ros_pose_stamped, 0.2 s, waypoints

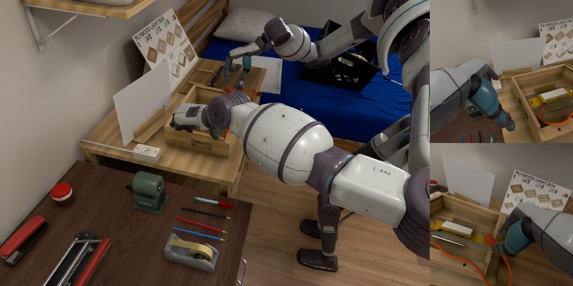R 609 -50 144, 11 26 -96, 99 -7 9, 13, tips 22 34 154, 23 82 155, 9 53 90. L 635 362 175, 9 -42 -90, -100 -3 -8, 85, tips 21 14 152, 22 -130 153, 9 -55 93. Base. Camera 379 1039 764, 20 -72 -66, -95 -30 4
right_pose: {position: {x: 0.6086, y: -0.0500, z: 0.1439}, orientation: {x: -0.719, y: -0.681, z: -0.130, w: 0.058}}
right_gripper: {position: 0.0132}
right_thumb: {thumb_x: 0.0219, thumb_y: 0.0341, thumb_z: 0.1536}
right_index: {index_x: 0.0233, index_y: 0.0820, index_z: 0.1551}
right_middle: {middle_x: 0.0087, middle_y: 0.0533, middle_z: 0.0901}
left_pose: {position: {x: 0.6345, y: 0.3617, z: 0.1749}, orientation: {x: 0.694, y: -0.685, z: 0.184, w: 0.124}}
left_gripper: {position: 0.0853}
left_thumb: {thumb_x: 0.0210, thumb_y: 0.0135, thumb_z: 0.1516}
left_index: {index_x: 0.0216, index_y: -0.1297, index_z: 0.1527}
left_middle: {middle_x: 0.0086, middle_y: -0.0546, middle_z: 0.0927}
base: {forward: 0.0000, left: 0.0000, turn_left: 0.000}

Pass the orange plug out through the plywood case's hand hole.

right_pose: {position: {x: 0.6085, y: -0.0491, z: 0.1447}, orientation: {x: -0.720, y: -0.682, z: -0.117, w: 0.049}}
right_gripper: {position: 0.0136}
right_thumb: {thumb_x: 0.0219, thumb_y: 0.0337, thumb_z: 0.1536}
right_index: {index_x: 0.0232, index_y: 0.0822, index_z: 0.1551}
right_middle: {middle_x: 0.0087, middle_y: 0.0543, middle_z: 0.0921}
left_pose: {position: {x: 0.6346, y: 0.3617, z: 0.1750}, orientation: {x: 0.694, y: -0.685, z: 0.185, w: 0.124}}
left_gripper: {position: 0.0854}
left_thumb: {thumb_x: 0.0210, thumb_y: 0.0137, thumb_z: 0.1516}
left_index: {index_x: 0.0214, index_y: -0.1293, index_z: 0.1533}
left_middle: {middle_x: 0.0086, middle_y: -0.0547, middle_z: 0.0927}
